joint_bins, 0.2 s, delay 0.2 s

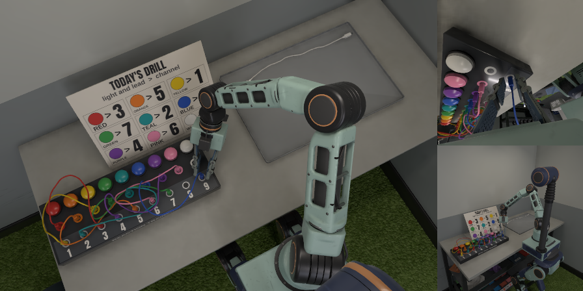R joints 33 46 47 107 -10 58 -121, 405 118 70, -36 35 -87, -68 -73 -1, 26. Torso joints 282. Base. Camera 88 214 1178, 31 -15 -94, -45 -89 -1

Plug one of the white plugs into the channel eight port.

132 122 132 123 132 139 127 48 128 128 128 128
